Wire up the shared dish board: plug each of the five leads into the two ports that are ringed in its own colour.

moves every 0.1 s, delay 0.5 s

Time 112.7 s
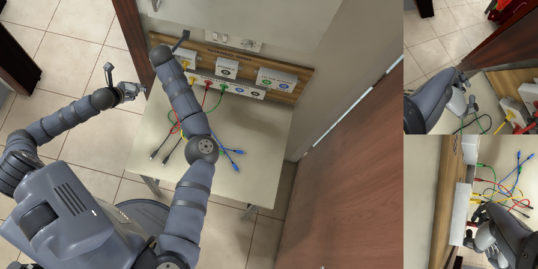C572 R462790420458564564559573466011t518529606i517567608m506543573r490540568l478540559e494741323 L441813405584548526554434448011t517471607i517435608m507457574r490460566l479461559e346793345

R502485465500499499500m500500499r500500498 L516501481504507504500
R503481456500498498500i500499500m500500498e539505483 L518500477505508505500
R505481451499497498500i500499500e532531479 L519501474506510506500
R510483450499497499500r500500498e525546476 L521503473506511506500
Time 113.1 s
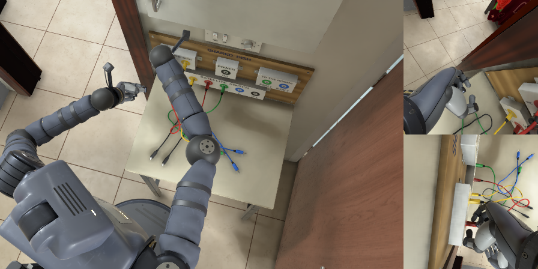C572 R462789418458564564559573466011t518529606i517567608m506544576r490541569l478540559e497741322 L442813404584549525554435447011t517471607i517435608m507457574r490460566l479461559e346793345

R516486450500498499500e522544474 L523503472506512506500
R520490449500498498500e522534473 L524502472506512507500
R523493449500498498500e523527471 L525502472506512507500
R524496450500497498500e525521469 L527502474506512507500
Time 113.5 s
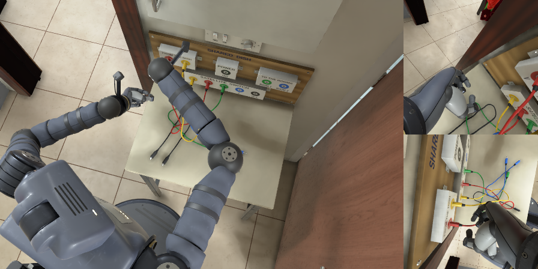C572 R464782400458565563562571467011t518529606i518566608m506544574r490541567l478540559e513744315 L449814395582554519552443436011t517471607i517435608m507457574r490460566l479461559e350795345

R526498451499497498500e527515466 L529503476507512507500
R529500453499498498500e530507463 L531503478507512506500
R534503457499498498500e532502459 L532503480506512506500
R539507463499497498500e532502454 L533503481506512507500
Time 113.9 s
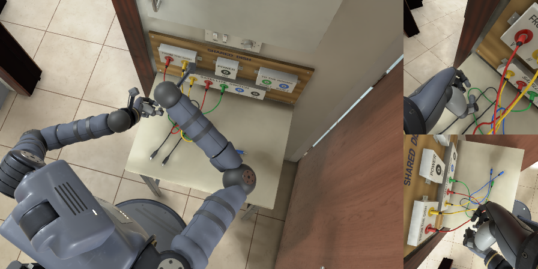C572 R472777379458566562564570470011t518529606i518565608m506544574r490541566l478540559e523759303 L459816382579560509544454423011t517471607i517435608m507457574r490460566l479461559e356797346

R545510473500497498500e528501451 L534503483506512507500
R549514481500498498500e524500451 L534504483506512507500
R551517489499498498500e519498455 L534503484506512507500
R551519494499497498500 L534503484507512506500
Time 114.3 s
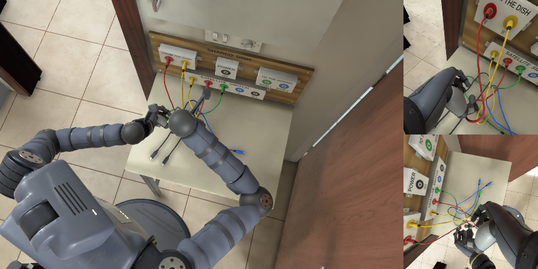C572 R484777359458567561568568472011t518529606i518565608m506544574r490541566l478540559e536763287 L472817372574567502533466412011t517471607i517435608m507457574r490460566l479461559e368799347

R552518496 L535503483507512506500
R552519495500498498500 L536505480506512507500e535495501
R553519494500498498500e505500471 L538505477506513507500t498506501e537493500
R554518493500498498500 L541507472507514507500t497510502e538493496
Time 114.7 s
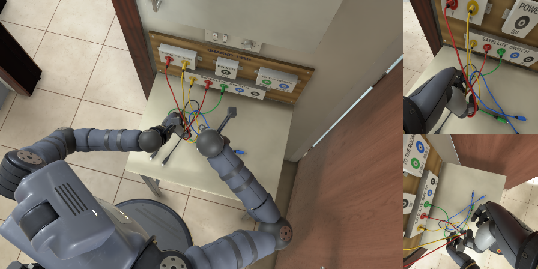C572 R504783350457569559571566474011t518529606i518565608m506544574r490541566l478540559e546763267 L486819365566575496520477405009t518470606i517435608m507457574r490460566l479461559e382799349

R555519492501498498500 L545510466508514508500t497514503i500501500e541493492
R557519491501498498500 L547513462509514509500t496517505e544492489
R558520490501498499500 L544516467510512510500
R553519493500498499500 L534517471507511508500t500496499i501504498m500502499r500501498l500500499
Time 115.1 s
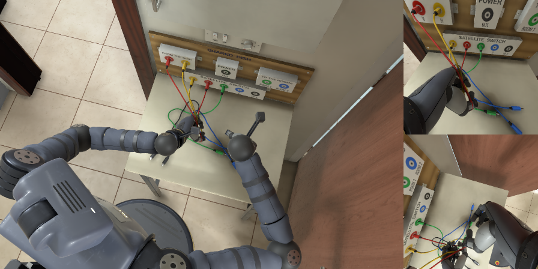C572 R526791349457570556573564476011t518529606i518565608m506544574r490541566l478540559e550762253 L499820362559580493506486401001t520462603i517435608m507457574r490460566l479461559e395796351

R545516496500498498500 L527519472505509506500t501499499i500501500m500505502r500502499l500500501
R539513495 L526519468503508504500t501496498i501504499l501500500
R532511493 L525519467503506504500t501490496i501510496m500505502r500501498l501500498e522497489
R499500495501500501500 L506500495501500501500t500499500i500501500m500506503r500502500l500501500e500500500 B500500500
